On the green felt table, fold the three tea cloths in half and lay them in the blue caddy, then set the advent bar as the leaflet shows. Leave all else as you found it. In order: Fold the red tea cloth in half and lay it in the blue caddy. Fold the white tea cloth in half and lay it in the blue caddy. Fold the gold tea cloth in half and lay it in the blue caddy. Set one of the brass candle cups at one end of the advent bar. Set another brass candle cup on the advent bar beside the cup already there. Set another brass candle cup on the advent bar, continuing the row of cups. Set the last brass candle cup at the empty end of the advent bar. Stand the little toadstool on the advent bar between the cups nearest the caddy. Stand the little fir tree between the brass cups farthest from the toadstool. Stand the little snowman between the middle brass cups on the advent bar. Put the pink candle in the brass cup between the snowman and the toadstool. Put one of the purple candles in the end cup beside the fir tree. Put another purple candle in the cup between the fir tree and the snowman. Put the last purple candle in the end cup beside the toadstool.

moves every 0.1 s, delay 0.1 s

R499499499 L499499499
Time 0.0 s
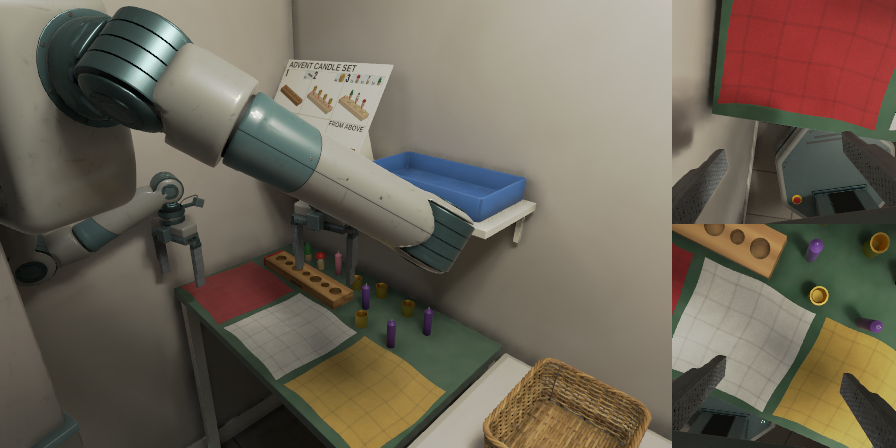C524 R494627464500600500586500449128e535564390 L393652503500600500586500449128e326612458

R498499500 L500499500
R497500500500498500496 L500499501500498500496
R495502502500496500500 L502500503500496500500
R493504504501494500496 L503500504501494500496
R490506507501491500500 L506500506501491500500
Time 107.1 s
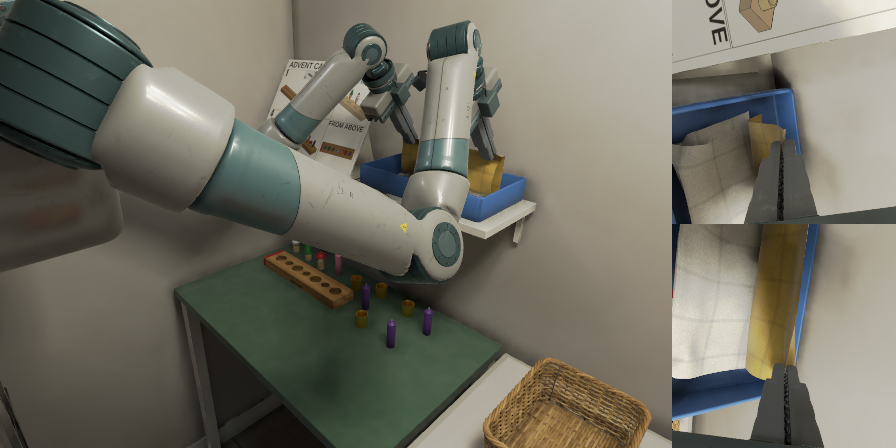C524 R580555462547577543557437552002e527564379 L546555498546578543557437552002e450557469

R489508491 L489508491498499502500
R490508492498500502500 L489508492498500502500
R490508492498500502500 L490509492497500502500
R490508492498500502500 L490509493497500502500
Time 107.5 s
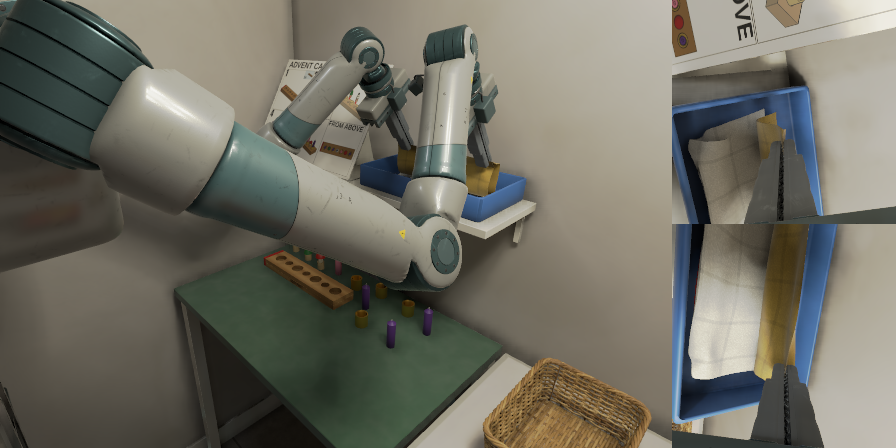C524 R577558459545580541559440554002e526566377 L543558496544580541558439554002e449560467

R490508492497500502500 L490508493498500502500
R490508492497500502500 L490508493498500503500
R490508492497500502500 L490508492498500503500
R490507492498500502500 L489508492
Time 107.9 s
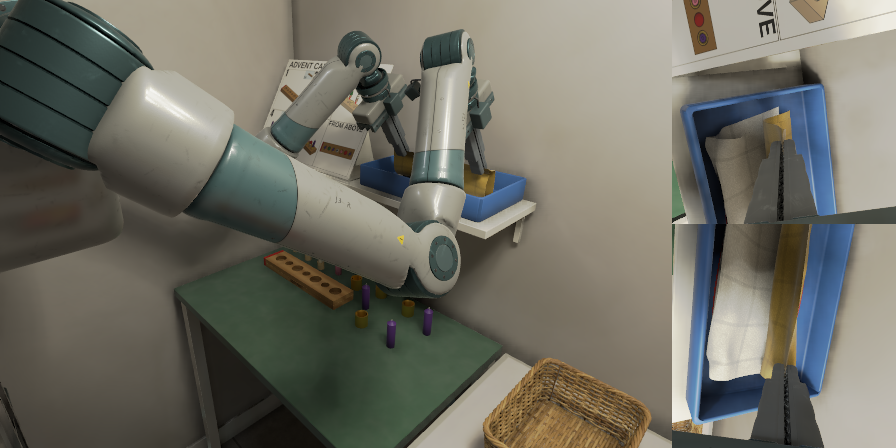C524 R574561456543582539560442556002e526567376 L541561493542582539560442555002e448562466

R490507492498501502500 L490507492498500502500
R490507492498500502500 L490507492498500502500e497504500
R490507492498500502500 L490507492498500502500
R490507492498500503500 L489508492498500502500
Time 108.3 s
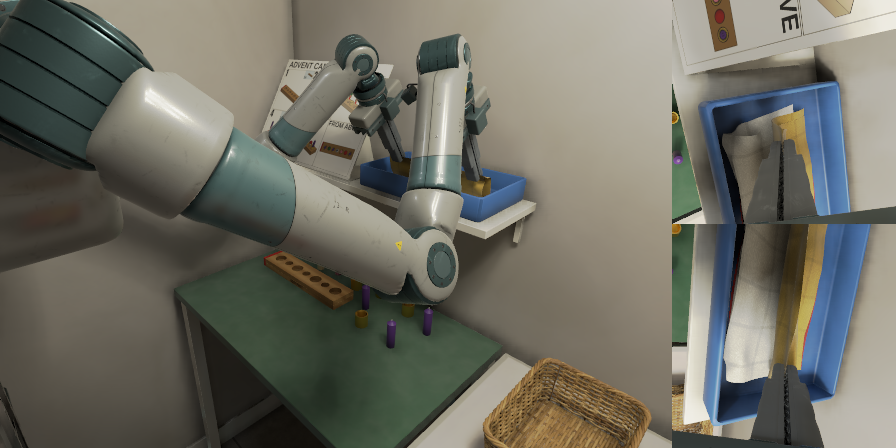C524 R571564454541584537562445557002e525569375 L538564491540584537561445557002e447564465

R490507492498500503500 L490507492498500502500
R491506493498500502500 L491506493498500502500
R492505494498500501500e501501496 L492505494498500502500
R494504495498500501500e504498493 L493504495498500502500
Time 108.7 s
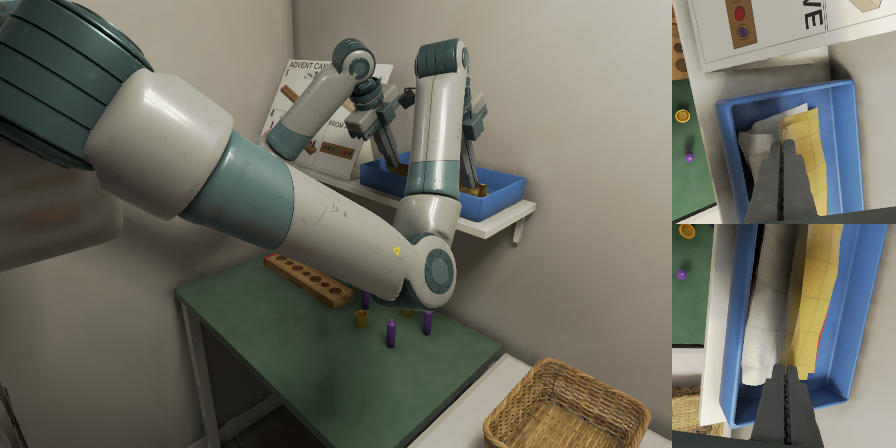C524 R569567452538585535563448558002e524571373 L535566488538585535563448558002e446566464

R495503496e507496492 L494503496
R496502497499500501500e507495492 L495502497
R496500498e507495493
R497499499e505495495 L497500499
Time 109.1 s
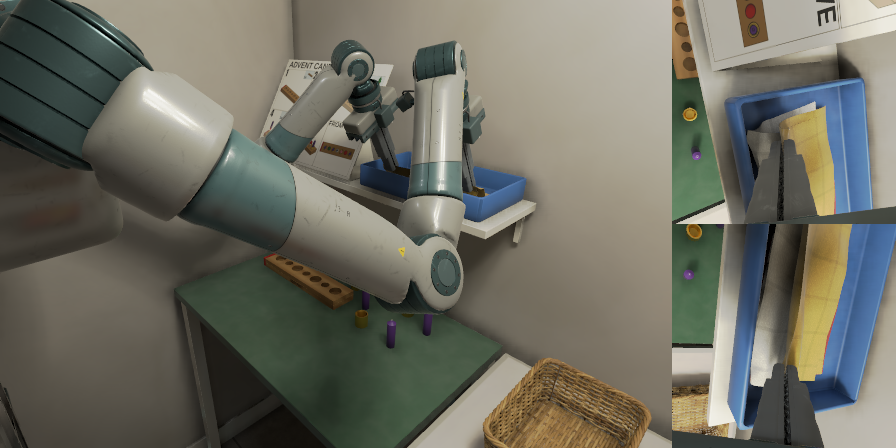C524 R567568450537586534564450558002e526570371 L534568487537586534564450558002e446567464

hold
hold
hold
R498499499e503498498 L497499500
R497498498e505496495 L496498499
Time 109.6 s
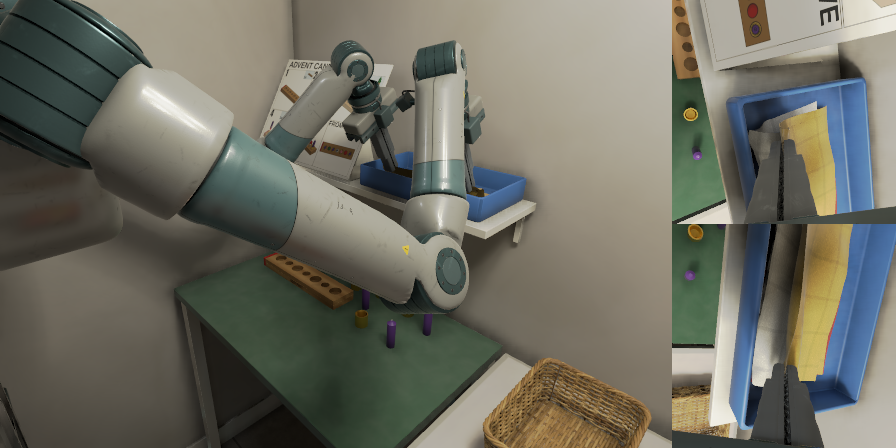C524 R567568450537586534564450558002e527569369 L534568487537586534564450558002e446567463

R495497497e507495493 L495498498
R494497496e507495492 L495497497
R495497496e507495491 L495497497
R495497497500500500514e507494491 L495497497500500500514
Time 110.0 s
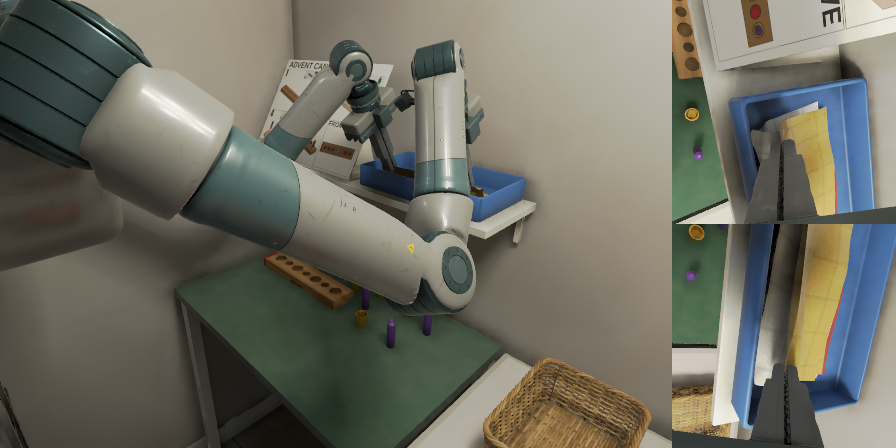C524 R566568449537586534564450558002e529568367 L533568486537586534564450558002e445568463

Re508493492
hold
Re505495495
hold
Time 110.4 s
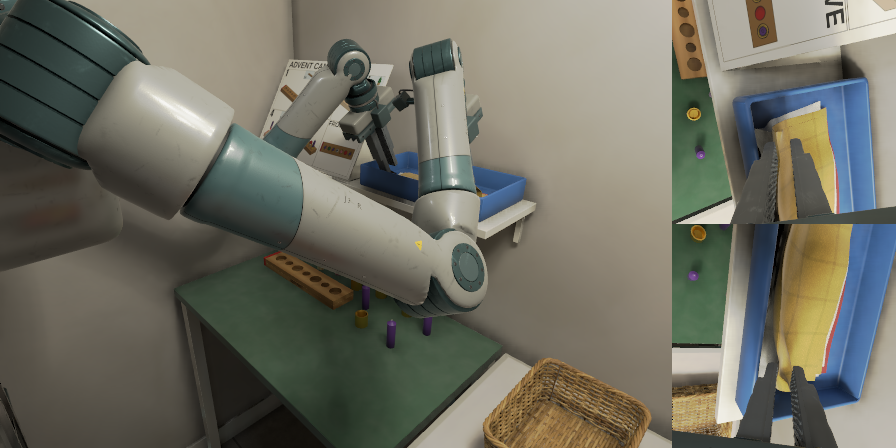C524 R566567449537586534564450558016e531566364 L532567485537586534564450558016e445568463

Re504495496 Le499497506
Re505495495 Le498496510
R498498500e507493494 L498498500e498495513
R498498500e507492493 Le498495512
